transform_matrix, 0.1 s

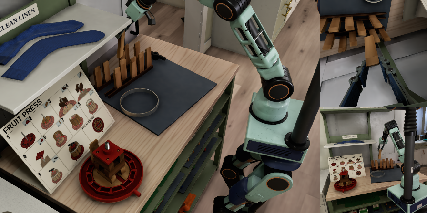R 700 -152 296, 58 -2 -82, 17 98 10, 31. Base. Camera 155 1094 1108, 21 -70 -68, -96 -28 0
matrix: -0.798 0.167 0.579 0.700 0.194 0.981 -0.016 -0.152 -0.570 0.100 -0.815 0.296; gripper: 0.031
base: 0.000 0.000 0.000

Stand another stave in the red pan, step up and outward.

matrix: -0.794 0.094 0.601 0.660 0.153 0.987 0.048 -0.130 -0.589 0.130 -0.798 0.324; gripper: 0.000
